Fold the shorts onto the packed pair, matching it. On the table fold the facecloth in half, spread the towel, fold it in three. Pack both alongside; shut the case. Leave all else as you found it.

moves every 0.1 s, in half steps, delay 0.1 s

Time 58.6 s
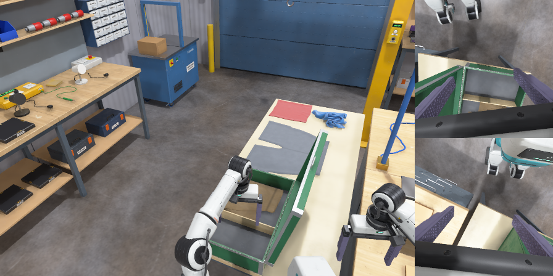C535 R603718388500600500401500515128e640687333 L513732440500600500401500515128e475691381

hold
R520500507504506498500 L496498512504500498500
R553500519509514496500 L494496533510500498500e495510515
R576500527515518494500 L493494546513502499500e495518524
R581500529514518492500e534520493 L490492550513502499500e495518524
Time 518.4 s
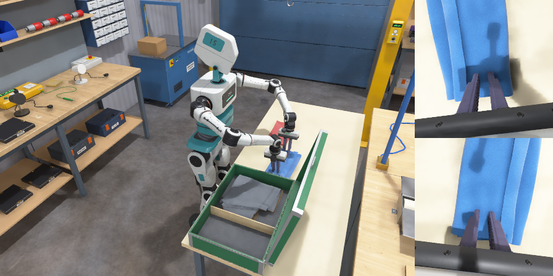C535 R591829620513598512586495449018e518736585 L617828662495598482414505551018e605740744

L500504500
hold
R500504500
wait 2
R500504500498500496500
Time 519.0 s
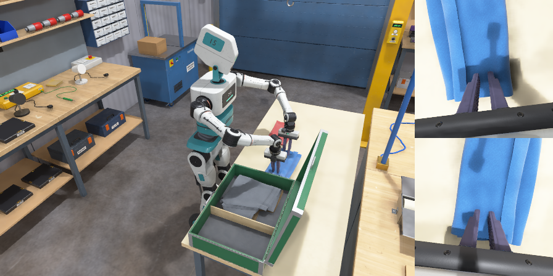C535 R591829620513598512586495449018e518736585 L617828662496598482414505551018e605740744

R501504502498500494506 L502504499500500500506
R504504498 L504502498
R506504498499500498512 L505502496500500500512
R507504497 L507502495
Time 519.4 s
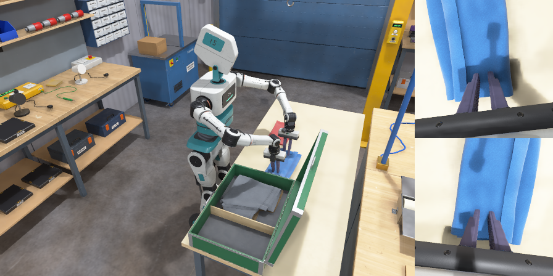C535 R591829619515598511586493449018e517735584 L617828662495598482414505551018e605740744

R507504495499500498518 L507504497500500500506
R505504496 L507502497
R505504496500500500506 L507502497500500500506
R507504495 L509502496
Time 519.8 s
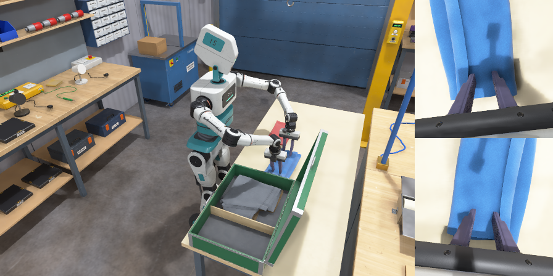C535 R593829619516598511586492449036e518735584 L618828661495598482414505551036e605740743

R505506496500500500506 L507502497500500500506
R507504495 L507502495
R507504495500500500506 L505502496500500500506
R508504494 L507502495
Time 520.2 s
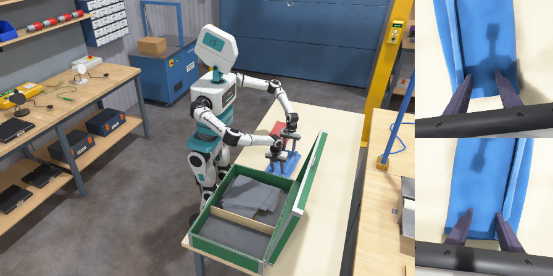C535 R594829618516598511586492449048e518736585 L620828660495598482414505551048e604740741

R507504495500500500506 L507502497500500500506
R507504495 L507502497
R505506496500500500506 L507502497499500498506
R507504495 L507502495
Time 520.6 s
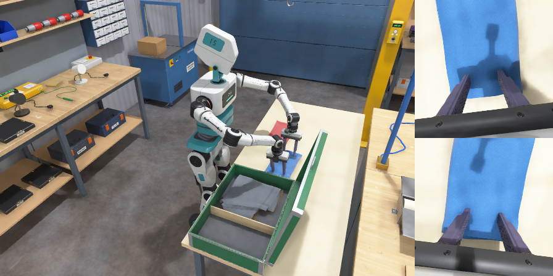C535 R595829617515598511586492449060e519736585 L621828659495598482414504551060e604741740

R505504496500500500506 L507502495500500500506
R507504495 L507502497
R507504495499500498506 L507502497500500500506
R507504495 L507500495
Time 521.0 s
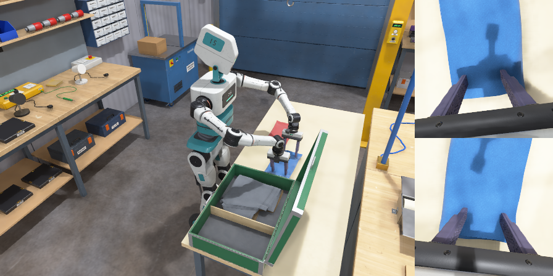C535 R597829617515598512586493449072e520736586 L622828659495598482414504551072e604741739

R507504495498500501506 L507502495499500498506
R507504495 L508502494
R507504495499500498506 L507502497500500500506
R507504495 L507500497
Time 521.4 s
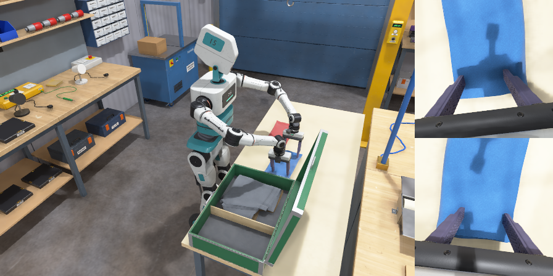C535 R598829616515598511586493449084e521736587 L623828658495598482414505551084e604741738

R507504495500500500506 L507502495499500498506
R507504495 L507502495499500498500
R507504495 L506502498
L506502498
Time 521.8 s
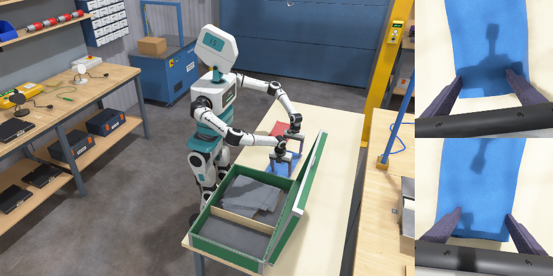C535 R599829615515598512586493449096e521737587 L625828657495598482414505551096e603741737

hold
hold
hold
R500486496497500499490 L502486499501500497490
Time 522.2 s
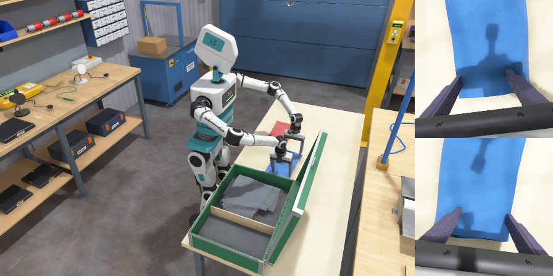C535 R600828615515598512586493449096e522737588 L625828657495598482414505551096e603741737

R501470493498500501490 L504468500503500497490
R501460493498502501490 L504460500503500497490
R500460494499504503500 L504462500502498499474
R499470492500514504474 L507472501503486501500
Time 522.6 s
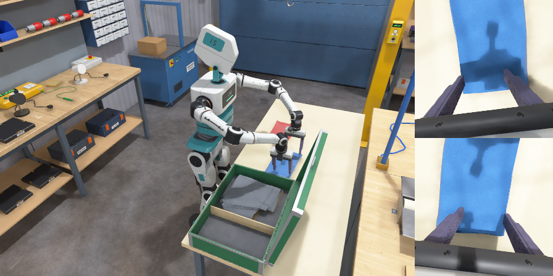C535 R600822614515598510585493449086e521734587 L626821657497599484414506551075e604738737

R502482490502528506500 L510482502503472503500
R502488490502534506500 L507488501503466503500
R502488490502534504500 L507488501503466503500
R502486488502534504500 L509486501503466503500
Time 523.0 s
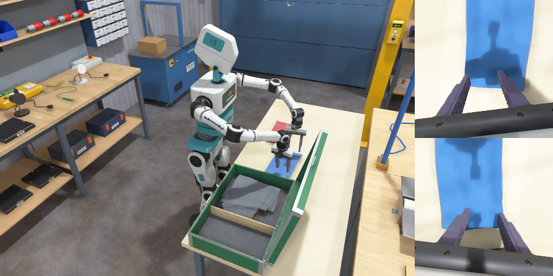C535 R600818612513599509573497432060e521731587 L628817657498599486405503532060e604735736

R502486488500534506500 L509486501503466503500
R504486488500534506500 L508488499503466503500
R502488490502534504500 L507488501504466505500
R500488489502534504500 L508488503504466505500
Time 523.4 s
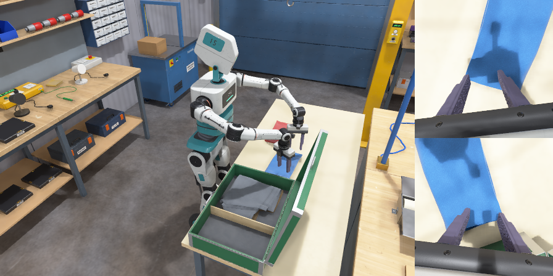C535 R601815609511599506553500415060e522729587 L629815657499599488400500507060e604733735

R502488488502534504500 L507486501503466503500
R504486490502534506500 L509486501503466503500
R502488490502534506486 L509488501503466503486
R503496492502532504500 L507496497502466504500
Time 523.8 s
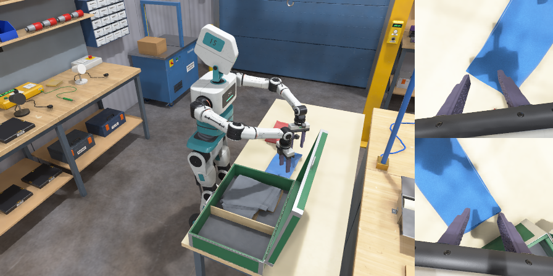C535 R601812607509599505530503404060e523728588 L631812658499600491402497481060e604732733

R507504495501532502500 L507504495501466502500
R507508497501534502500 L505508496501466502500
R507508497503534501500 L507508495501466502500
R507508497503534501500 L506508493501466502500
